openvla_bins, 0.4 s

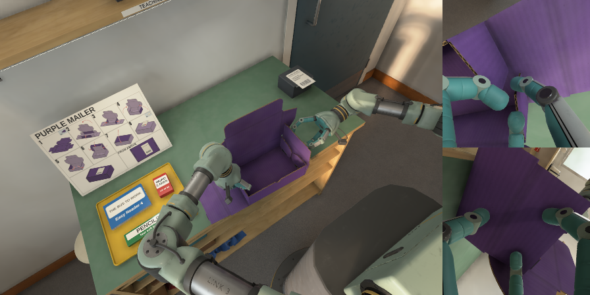R 294 -22 881, -80 60 9, -39 -40 -83, 73, tips 0 -45 147, 38 22 147, -40 22 147. L 48 138 880, 27 46 84, -80 60 -7, 8, tips 0 0 147, 16 -9 108, -16 -9 108. Base. Camera 1670, -13 -56 -82

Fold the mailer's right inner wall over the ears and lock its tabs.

111 138 125 148 157 105 135 128 128 128 128 128 128 128 128 128 128 128 128 128 128 128 20 128 128 128 128 128 128 128 128 128 128 128 128
